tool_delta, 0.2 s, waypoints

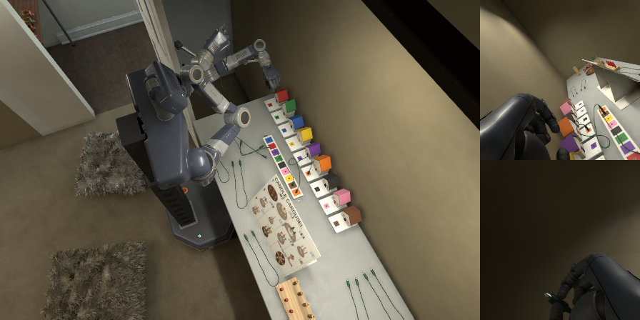R -106 853 999, 14 39 91, 72 -67 18, 1, tips 20 34 107, 19 56 108, 6 45 63, -10 43 56, -22 42 51. L 126 1290 1049, 19 87 -47, -33 50 80, 12, tips 18 -28 106, 18 -65 107, 7 -44 75, -10 -41 66, -21 -39 59. Base. Camera 1607, -3 89 45, 100 3 0

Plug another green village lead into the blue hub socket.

R503503498500500500499t499506497i501495497m500500500r500500500l500500500 L500498496500500500501t500501500i500500500m500500499r500500500l500500500 B500500500
